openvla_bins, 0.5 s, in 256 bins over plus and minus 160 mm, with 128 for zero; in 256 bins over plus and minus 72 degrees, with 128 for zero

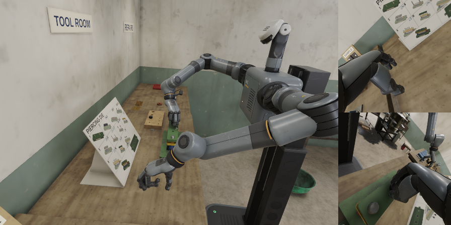R 28 60 1153, -9 93 36, 34 37 -87, 20, tips 16 29 123, 25 65 125, 6 66 124, -13 41 58. L -47 266 716, -6 92 38, 100 8 -3, 65, tips 17 -6 123, 27 -87 125, 6 -87 125, -13 -40 66. Base. Camera 633, 6 -92 -38

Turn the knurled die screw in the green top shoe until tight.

128 129 127 124 181 148 14 128 125 129 128 129 128 128 129 128 128 129 127 128 128 128 128 128 128 173 128 128 128 128 128 128 128 128 128 128 128 128 128 128 128
